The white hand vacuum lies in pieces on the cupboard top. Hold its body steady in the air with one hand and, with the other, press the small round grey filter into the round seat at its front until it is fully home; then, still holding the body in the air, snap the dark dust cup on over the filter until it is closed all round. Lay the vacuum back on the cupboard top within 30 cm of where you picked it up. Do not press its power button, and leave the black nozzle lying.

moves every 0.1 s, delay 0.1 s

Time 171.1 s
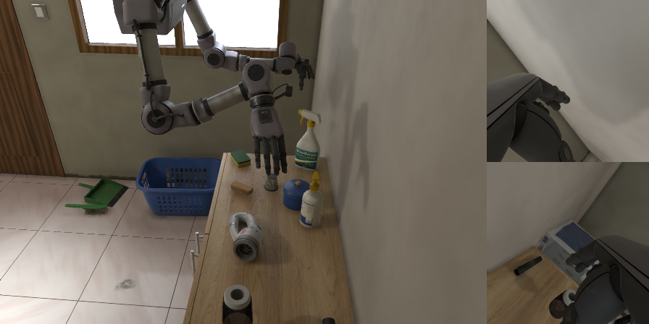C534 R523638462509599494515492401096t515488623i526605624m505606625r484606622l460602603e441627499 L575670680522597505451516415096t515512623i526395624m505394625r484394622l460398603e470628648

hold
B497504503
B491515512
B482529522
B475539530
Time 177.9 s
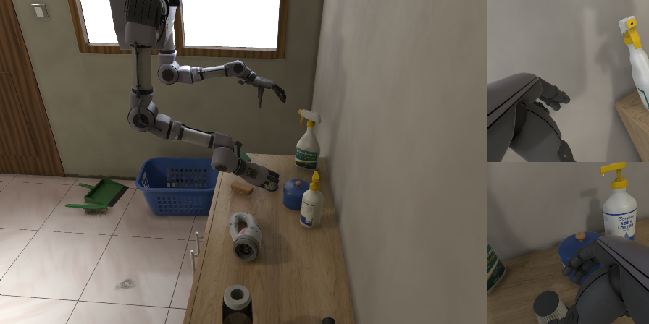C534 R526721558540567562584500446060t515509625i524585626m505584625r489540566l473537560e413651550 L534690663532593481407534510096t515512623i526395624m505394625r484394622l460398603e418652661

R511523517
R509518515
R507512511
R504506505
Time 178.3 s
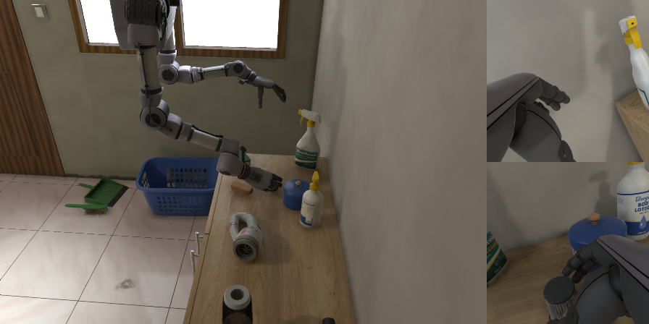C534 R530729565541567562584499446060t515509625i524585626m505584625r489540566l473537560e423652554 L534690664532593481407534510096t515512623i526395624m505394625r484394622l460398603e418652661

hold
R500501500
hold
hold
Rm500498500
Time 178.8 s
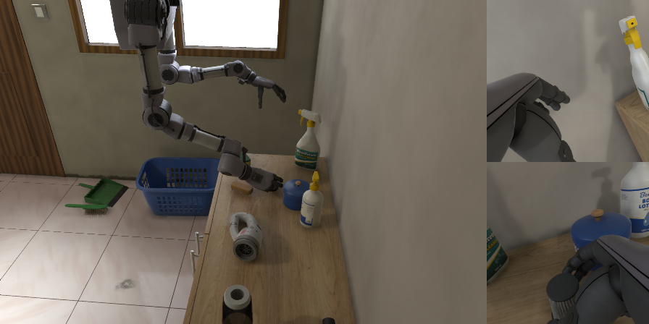C534 R531731565540567562584500446060t515509625i524585626m505584625r489540566l473537560e425652555 L534690664532593481407534510096t515512623i526395624m505394625r484394622l460398603e418652661

Rt500504499i500496499m500495500
hold
Rt500504500i500496500m500495500
Rt500504500i500495500m500495500
Rt500504500i500495500m500495500
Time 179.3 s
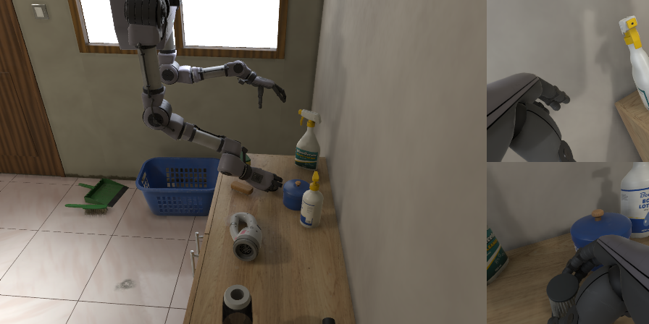C534 R531731565540567562584500446052t515513624i524581625m505579625r489540566l473537560e425652555 L534690664532593481407534510096t515512623i526395624m505394625r484394622l460398603e418652661

Rt500504500i500495500m500495500
Rt500499500i500496500m500501500
Ri500496500m500501500
Ri500496500
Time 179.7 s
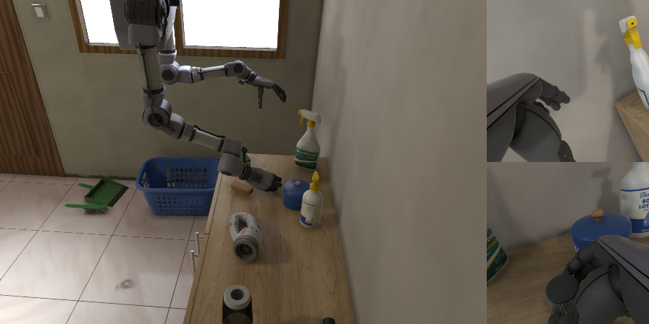C534 R531731565540567562584500446045t515515624i523575625m505576626r489540566l473537560e425652555 L534690664532593481407534510096t515512623i526395624m505394625r484394622l460398603e418652661

Ri500496500
Rt500501500i500501500
Rt501514498i500495499m500494498r500500499l500500499
Rt502527495i499489498m500487497r500500497l500500497
R500498500500499500500t503535491i499483496m500483495
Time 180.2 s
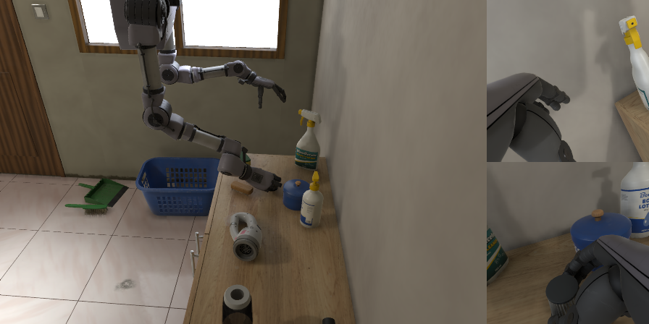C534 R531731565540567562584500446042t515517624i523572625m505576625r489540566l473537559e425652555 L534690664532593481407534510096t515512623i526395624m505394625r484394622l460398603e418652661

R500486500501497498500t502532491r500500497
R500473501501494495500t502534490i499482495m500482494r500500497l500500498
R500464503502490492500l500500498
R500460506502487489500t503533490r500500497l500500498
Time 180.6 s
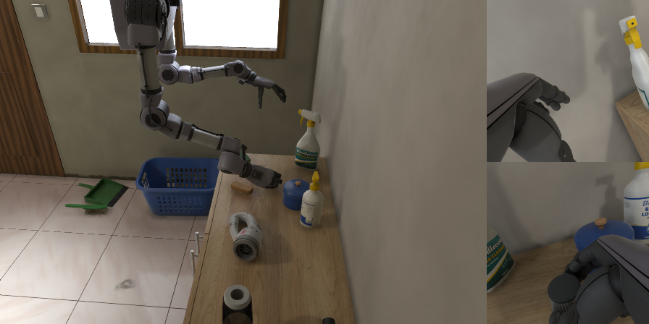C534 R531725566540565565586497450039t515519624i523571625m505575625r489540562l473537556e422652553 L534690664532593481407534510096t515512623i526395624m505394625r484394622l460398603e418652661

R501457510503485487500r500500497l500500498
R501456514503484487500
R502457517503484487500r500501497l500501498
R502457519503484487500
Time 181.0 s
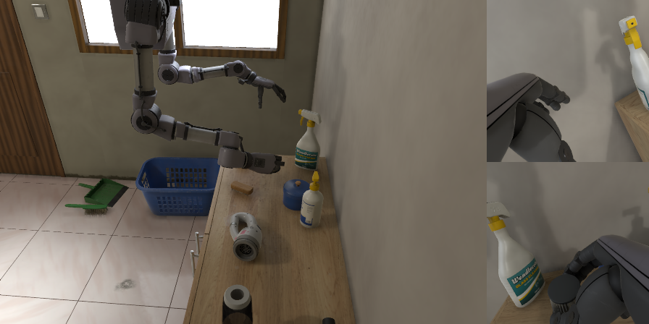C534 R531708570536557574593484467039t514519624i523571625m505575625r489540559l473537554e417651545 L534690663532593481406534510096t515512623i526395624m505394625r484394622l460398603e418652661

R502458522503484487500
R502457525503484487500t505534489r500501499l500501499
R503459527503485487500
R502459529503485487500
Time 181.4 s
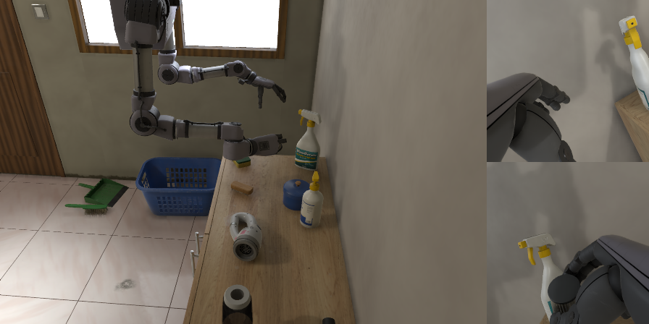C534 R531690579528548583594467488039t514519624i523571625m505575625r488541556l473538552e418651541 L534690663532593481407534510096t515512623i526395624m505394625r484394622l460398603e418652661

R502460530503484487500
R503460532503484487500t503533490r500501500l500501499
R503460534503485488500
R503460534503486488500
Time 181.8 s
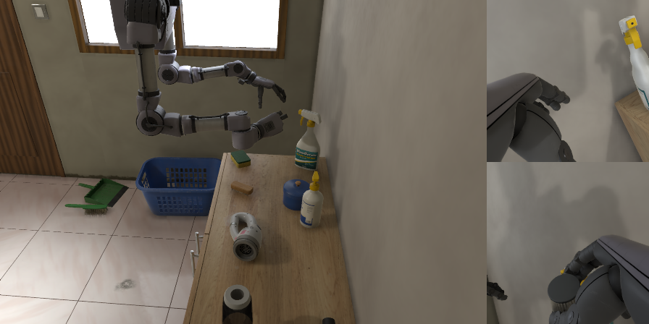C534 R531670594515540590585448508039t515519624i523571625m505575625r488542556l472540551e425652545 L534690663532593481407534510096t515512623i526395624m505394625r484394622l460398603e418652661

R502466528502488490500
R501474521502490493500
R501485512501494496500
R501495504
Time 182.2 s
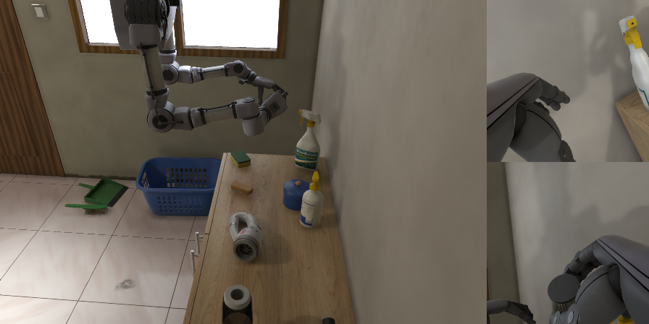C534 R531658605506536593576438519039t515519624i523571625m505575625r488543556l472540551e431652550 L534690664532593481407534510096t515512623i526395624m505394625r484394622l460398603e418652661

R500500500
hold
R500500500
B500497500
B498491499
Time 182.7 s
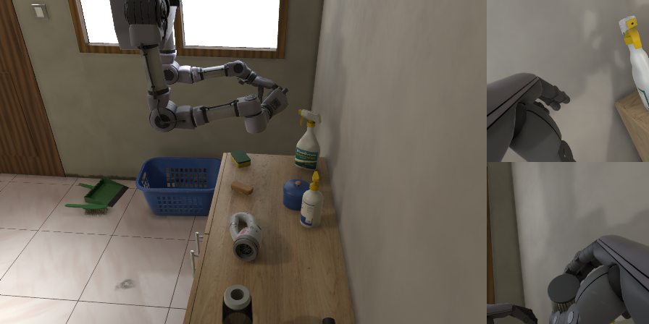C534 R531656606505536593575437520039t515519624i523571625m505575625r488543556l472540551e432652551 L534690664532593481407534510096t515512623i526395624m505394625r484394622l460398603e418652660

B497484498
B495477498
B494471498
B493465497
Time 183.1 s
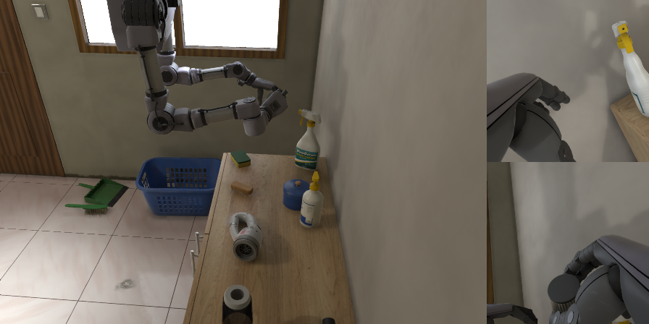C534 R530657599505536593575437520039t515519624i523571625m505575625r488543556l472540551e430652545 L534690657532593481407534511096t515512623i526395624m505394625r484394622l460398603e417652655

B492459496
B491454496
B490450496
B489444495
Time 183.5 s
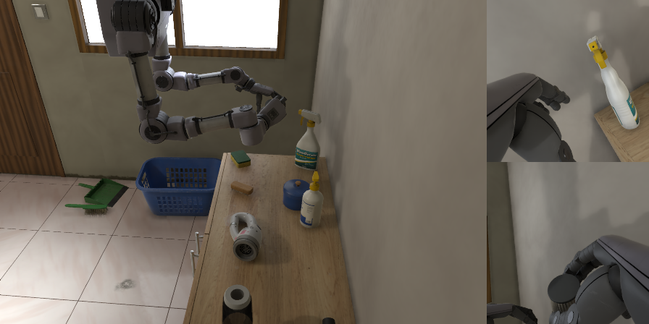C534 R528657582506536593575437519039t515519624i523571625m505575625r488543556l472540551e427652528 L531690639532593481407534511096t515512623i526395624m505394625r484394622l460398603e415652638

B488440495
B487436495
B486433494
B486431494
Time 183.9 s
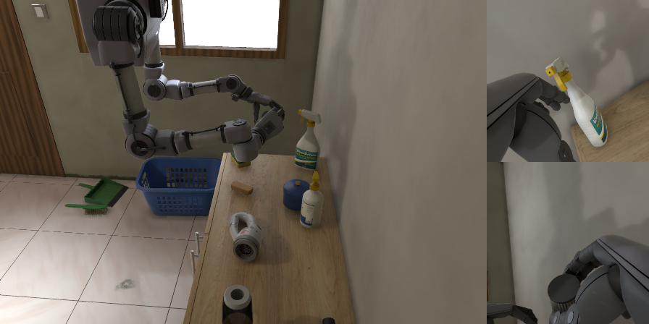C534 R523656555508536593575437518039t515519624i523571625m505575625r488543556l472540551e422652503 L528690613531593481407534513096t515512623i526395624m505394625r484394622l460398603e411652613

B486428494
B486427494
B485425493
B484425493
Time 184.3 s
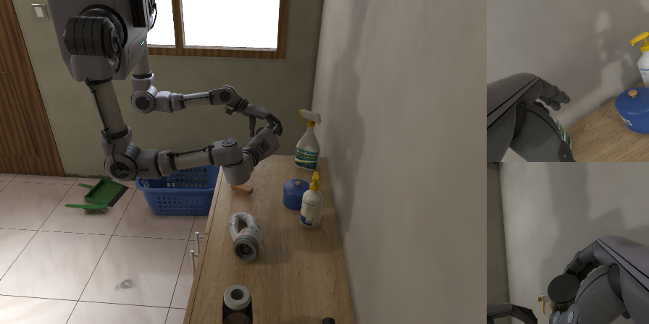C534 R517656523509536593576437517039t515519624i523571625m505575625r488543556l472540551e415652473 L523690581531593480407534514096t515512623i526395624m505394625r484394622l460398603e406652583

B485427494
B486428494
B486428494
B486430494
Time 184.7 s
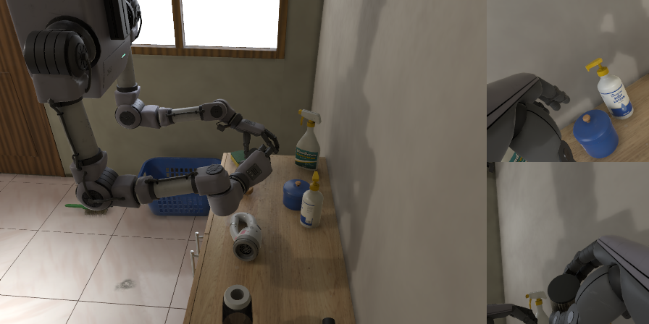C534 R510657490511536593576437515039t515519624i523571625m505575625r488543556l472540551e407652442 L517690547530593479407534516096t515512623i526395624m505394625r484394622l460398603e400652552

B486434494
B487436494
B488440495
B489445495
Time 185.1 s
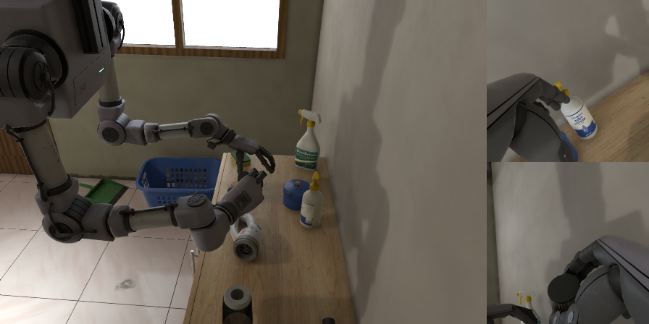C534 R503657455513536592576437514039t515519624i523571625m505575625r488543556l472540551e398652407 L510690513530593479408534518096t515512623i526395624m505394625r484394622l460398603e393652517

B490450496
B491454496
B492459497
B493465497
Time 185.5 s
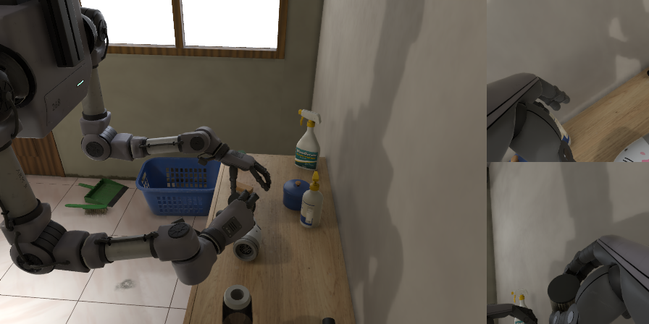C534 R498657436514536592576437513039t515519624i523571625m505575625r488543556l472540551e393652391 L506690493530593478408534519096t515512623i526395624m505394625r484394622l460398603e390652502

B494471497
B496478498
B497484499
B498492499
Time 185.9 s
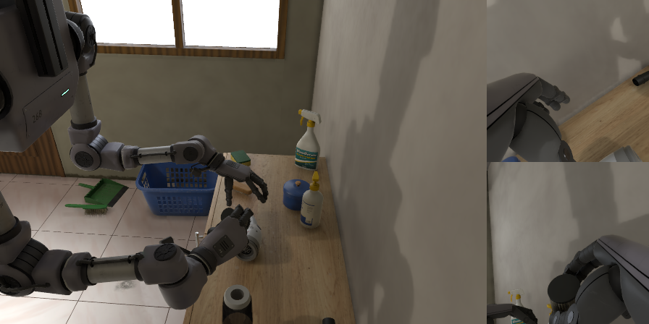C534 R495657423515536592577437512039t515519624i523571625m505575625r488543556l472540551e390652379 L503690480530593478408534520096t515512623i526395624m505394625r484394622l460398603e387652489

hold
hold
hold
hold
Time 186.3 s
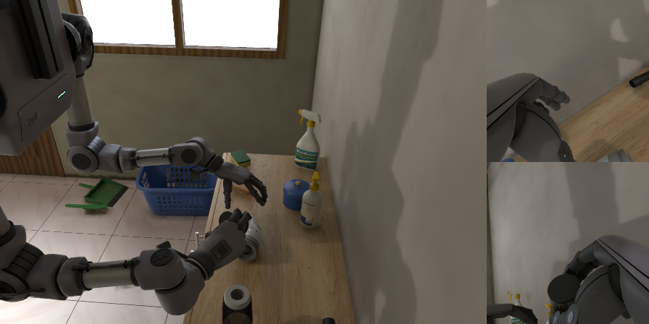C534 R494657421515536592577437512039t515519624i523571625m505575625r488543556l472540551e389652377 L503690478530593478408534520096t515512623i526395624m505394625r484394622l460398603e387652487

hold
L500515499
L499530497
L498543496
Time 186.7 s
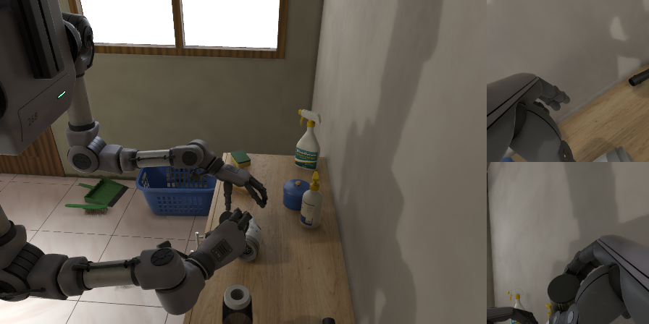C534 R494657421515536592577437512039t515519624i523571625m505575625r488543556l472540551e389652377 L503696477530593478408534520096t515512623i526395624m505394625r484394622l460398603e387652487

L497546497500501500500
L498542497
L500532498
L500518498
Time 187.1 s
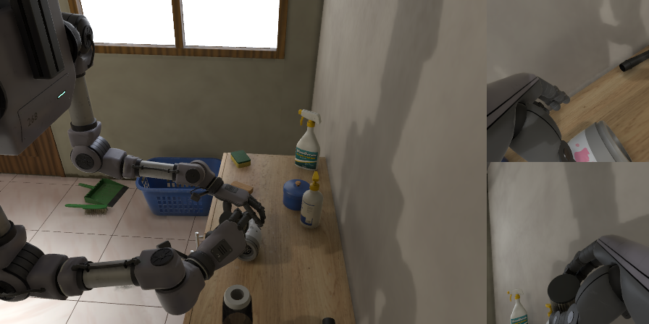C534 R494657421515536592577437512039t515519624i523571625m505575625r488543556l472540551e389652377 L502711476529593478408534521096t515512623i526395624m505394625r484394622l460398603e389652488

hold
L500500500
hold
L501502499
L503513497
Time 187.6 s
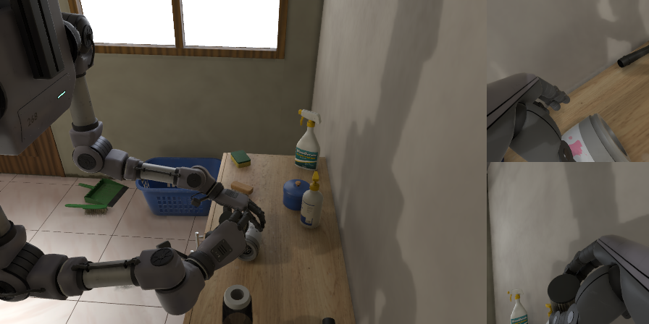C534 R494657421515536592577437512039t515519624i523571625m505575625r488543556l472540551e389652377 L502714476529593478408534521096t515512623i526395624m505394625r484394622l460398603e390652487

L506525495
L508531493
L509532493
L508526494
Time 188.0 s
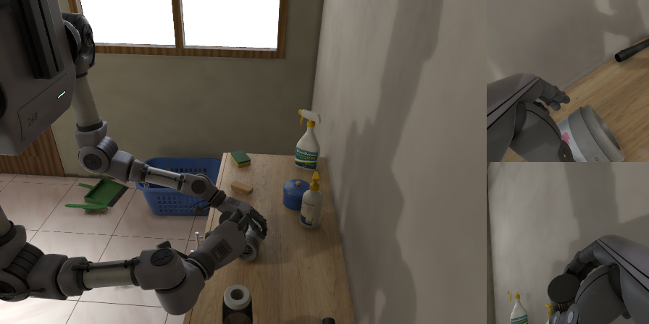C534 R494657421515536592577437512039t515519624i523571625m505575625r488543556l472540551e389652377 L504723474529593478408534521096t515512623i526395624m505394625r484394622l460398603e396652487

L506518496
L503509498
hold
hold
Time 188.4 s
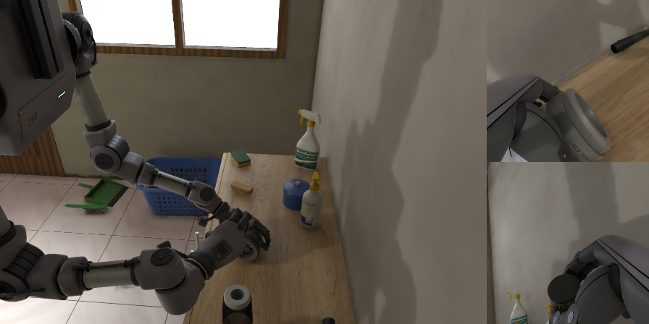C534 R494657421515536592577437512039t515519624i523571625m505575625r488543556l472540551e389652377 L507731472529593478408534521096t515512623i526395624m505394625r484394622l460398603e403651487

hold
Lt500497501i500503501m500503500r500504500l501502501
Lt500495501i500505501m500505500r500505500l501503502
Lt500499500m500505500r500505500
Lt500501500i500499500m500505500r500505500
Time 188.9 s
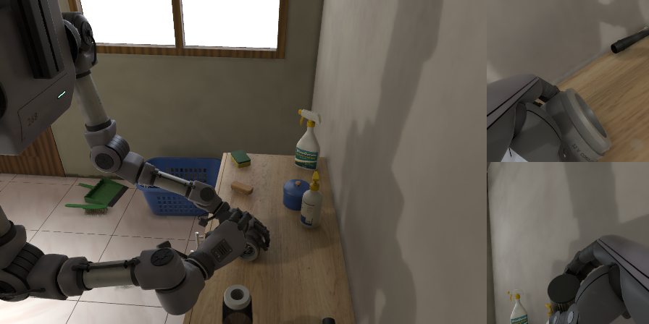C534 R494657421515536592577437512039t515519624i523571625m505575625r488543556l472540551e389652377 L507731472529593478408534521095t515509624i525399625m505398625r484398622l461401605e403651487

Lm500505500r500505500l500502501
Li500498500m500505500r500505500l501502501
Lm500505500r500505500l501503501
Lm500505500r500505500
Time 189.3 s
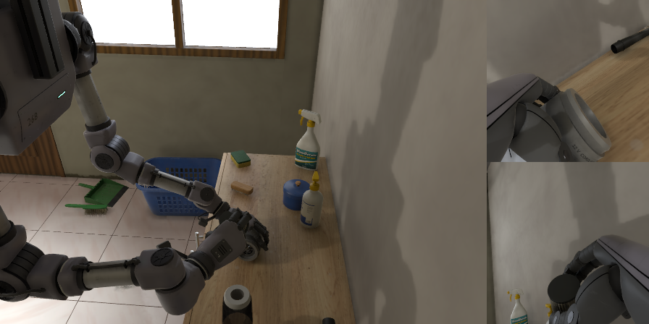C534 R494657421515536592577437512039t515519624i523571625m505575625r488543556l472540551e389652377 L507731472529593478408534521096t515511623i526396625m505404625r485405622l461403606e403651487

Lm500505500r500505500
Li500499500m500505500r500505500l500501501
Lm500505500r500505500l501504502
Lm500501500r500505500l502507503
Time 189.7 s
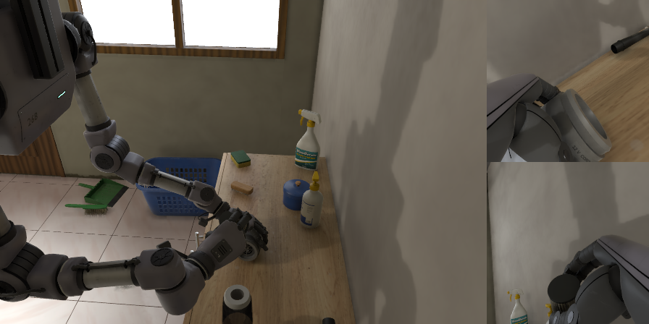C534 R494657421515536592577437512039t515519624i523571625m505575625r488543556l472540551e389652377 L507731472529593478408534521094t515512623i526396625m505409625r485410622l462405607e403651487

Lt500483504i500507502m500502500r500497500l501503501
Lt500468504i499514503m500506499
Lt501459502i499519504m500510499r500498500
Lt501465501i499517503m500513499r501508500
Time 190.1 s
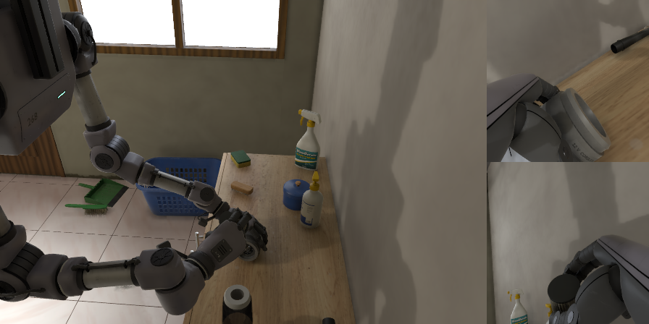C534 R494657421515536592577437512039t515519624i523571625m505575625r488543556l472540551e389652377 L507731472529593478408534521084t515503625i525400626m505408625r485407622l463409608e403651487

L501494498499501500500m500514499
L501484495497503501500i499519504
Rt503534489m500483495 L502474490493506502500i499516503m500514499r500506500
L504469484490508503500
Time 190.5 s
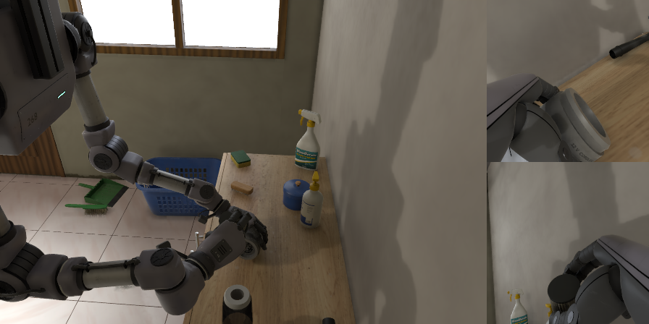C534 R494657420515536592577437512039t515519624i523571625m505575625r488543556l472540551e389652377 L507727470528592474409534522081t515500625i525400626m505409625r485409622l463409608e402651487

L505469480488510504500t501471501r500504500
L505469477486511504500
L505469476486511504500
L505469475486511504500
